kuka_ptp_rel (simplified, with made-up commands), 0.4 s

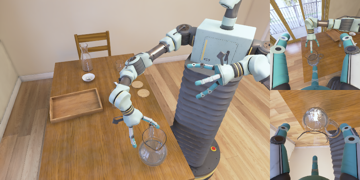R joints 72 27 -63 56 -128 118 -16, 594 -187 248, -18 39 -91, -98 -7 16, 142, tips 0 -82 147, 71 41 147, -71 41 147. L joints 73 35 -53 142 -147 78 -43, 433 -21 519, 50 -79 -35, -70 -61 39, 142, tips 0 82 147, 71 -41 147, -71 -41 147. Torso joints 465. Camera 1119 88 1012, -66 -39 -64, -52 86 0

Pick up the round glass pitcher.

R: PTP_REL {A1 3.91, A2 -7.20, A3 -7.33, A4 -4.62, A5 -3.57, A6 4.83, A7 3.80}
L: PTP_REL {A1 0.06, A2 -0.07, A3 -0.04, A4 0.04, A5 -0.08, A6 0.10, A7 0.05}
